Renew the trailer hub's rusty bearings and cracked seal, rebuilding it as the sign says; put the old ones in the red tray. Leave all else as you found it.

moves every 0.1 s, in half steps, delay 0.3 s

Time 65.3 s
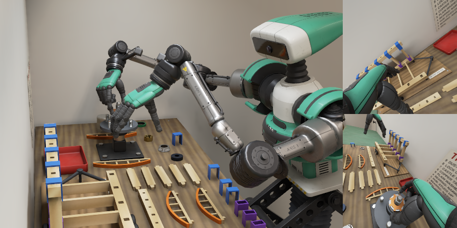C518 R454628663529594482449499414041t515508625i515585626m507544574r490540566l479539560e525612720 L478608561500600500597500526096t515512623i521394624m504394625r487393622l472396602e550618528

hold
R501500501t500501500i500499500
R501500501497502500500t500503500i500497500m500500499l500500499
Rt500501500i500499500m499500500l501500500
Rt500502500i500498500l500500499
Rt500499500i500501500l500500501
hold
Rt500499500m501500500
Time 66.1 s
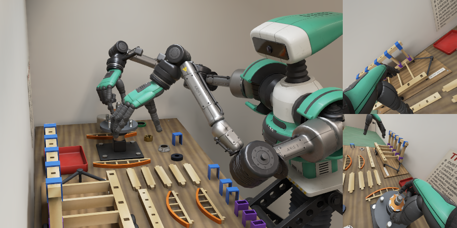C518 R455628663529594481449498414039t515510625i515583626m506544574r490540566l479539559e525613721 L478608561500600500597500526096t515512623i521394624m504394625r487393622l472396602e550618528

Rt500504500i500495500
Rt500510500i500491500
Rt500503500i500497500l500500499
Ri500499500
Rt500500499i500496499
Rt500506499i500491499m500500498r500501499l501500499
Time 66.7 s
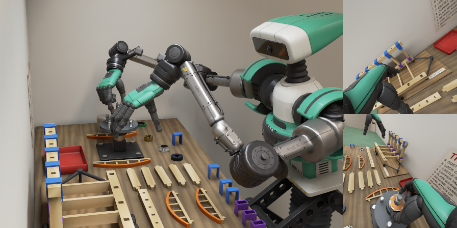C518 R454628663529594481448498414034t515513625i515579626m507544574r490540566l479539560e525613721 L478608561500600500597500526096t515512623i521394624m504394625r487393622l472396602e550618528

Rt501511499i501488498m500500497r500500497l501500497
Rt501510499i501488498m500500497
R501498501t500507499i500492499m500500497r500500497
R501494501t500506499i500494499m500500497r500500497l500500498
R500492500m500500497l500501498
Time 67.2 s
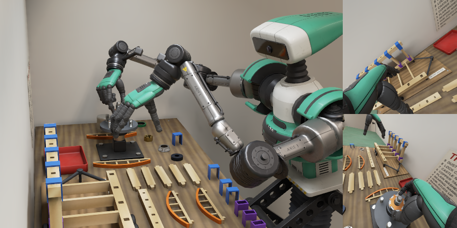C518 R454628663529594481448498414029t515516624i515576625m507544573r490540565l479539558e525612721 L478608561500600500597500526096t515512623i521394624m504394625r487393622l472396602e550618528

Rt500505499i501493499m500500497r500501498
R501496501t499496501i500504501m500500506r500500503l500500502
Rt499496501m500500506
Ri500505501
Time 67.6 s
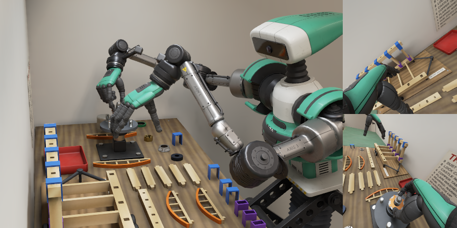C518 R454627663529594481448498414020t516522623i515572625m507544569r490540561l479539555e525612720 L478609561500600500597500526096t515512623i521394624m504394625r487393622l472396602e550618528

Ri500501500r500500502l500500502
Rr500500502
R500502500l500500502
R501506499t500501500
R501510499
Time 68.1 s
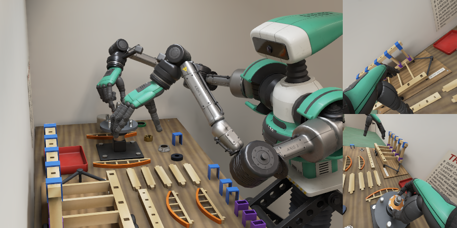C518 R454627664529594481448498414026t515518624i515575626m507544574r491540564l479539558e525612720 L478608561500600500597500526096t515512623i521394624m504394625r487393622l472396602e550618528

hold
hold
hold
Rt500496500i500504500
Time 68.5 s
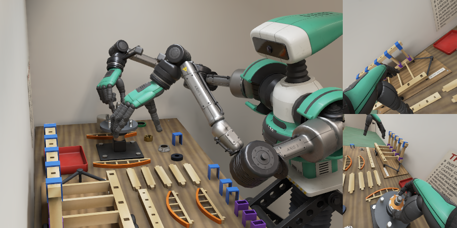C518 R455628663529594481448498414026t515518624i515575625m507544574r491540566l478539559e525612720 L478608561500600500597500526096t515512623i521394624m504394625r487393622l472396602e550618528

Rt500489500i500511500
Rt500487500i500513500
Rt500492500
Rt500498500i500501500
R500498500t500501500
hold
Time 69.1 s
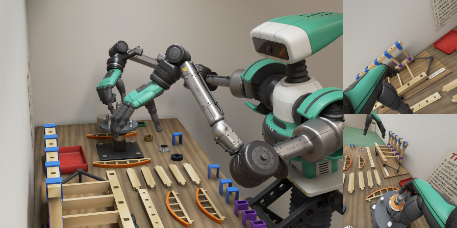C518 R455628663529594481448498414040t515510625i515585626m507544574r491540566l478539559e525613721 L478608561500600500597500526096t515512623i521394624m504394625r487393622l472396602e550618528

Rt500501500i500499500
hold
hold
hold
R500498500
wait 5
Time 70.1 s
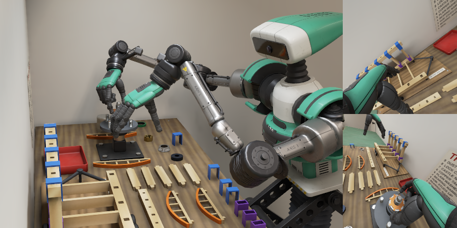C518 R454628663529594481448498414042t515508625i515586626m507544574r491540566l478539559e525612720 L478608561500600500597500526096t515512623i521394624m504394625r487393622l472396602e550618528

hold
R503500500500506500500t500499500
R503502500501510499500t500504500i500495500
R503502500t500501500i500499500
Rt500503500i500497500
Rt500499500i500501500
Ri500501500
Rt500499500
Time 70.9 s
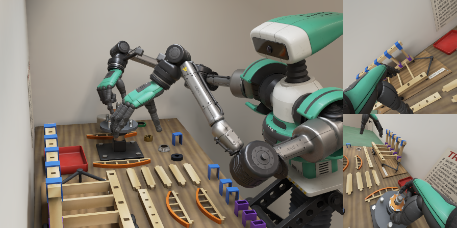C518 R455628663528594480445499417039t515510625i515583626m507544574r491540566l478539559e526613722 L478608561500600500597500526096t515512623i521394624m504394625r487393622l472396602e550618528

Rt500505500i500495500
Rt500510500i500496500
Rt500504500i500495500
Rt500503500i500495500
Rt500499500i500499500
Rt500504499i500496499
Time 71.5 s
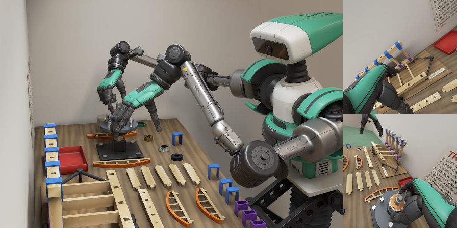C518 R455628663528594480445499417034t515513625i515580626m507544574r491540566l478539559e526613722 L478608561500600500597500526096t515512623i521394624m504394625r487393622l472396602e550618528

Rt501509499i501492499m500500497r500500498l501500497
Rt501512498i501489498r500500497
R500496500i501490499m500500497
R500492500t500508499i500493499m500500497r500500497l501500498
R500492500i500496500m500500497r500500497l500500498
Rt499504500i500495500m500500497l500500498
